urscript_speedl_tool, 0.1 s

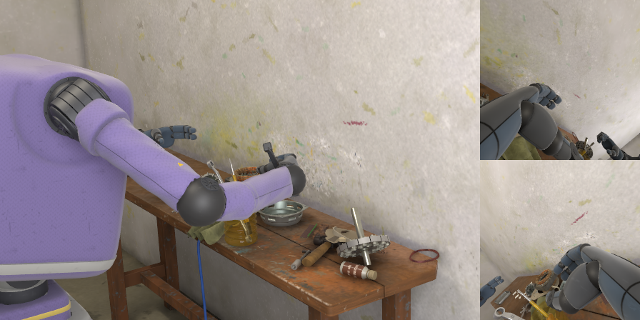R 39 536 1851, -63 26 73, 75 -5 66, 30, tips 17 17 106, 26 63 107, 7 63 107. L -204 521 2139, 59 -1 -81, -81 2 -59, 83, tips 17 11 104, 26 -92 107, 7 -92 107. Camera 1369, -1 27 96, 100 6 0

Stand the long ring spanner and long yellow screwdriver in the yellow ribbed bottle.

speedl(in_tool([0.011, 0.001, -0.052, 0.00, 0.00, 0.00]), a=5) # right
rq_move(162) # right
set_thumb([0.000, 0.000, 0.000]) # right
set_index([0.000, 0.000, 0.000]) # right
set_middle([0.000, 0.000, 0.000]) # right
speedl(in_tool([0.000, 0.000, 0.000, 0.00, 0.00, 0.00]), a=5) # left
rq_move(0) # left
set_thumb([0.000, 0.000, 0.000]) # left
set_index([0.000, 0.000, 0.000]) # left
set_middle([0.000, 0.000, 0.000]) # left
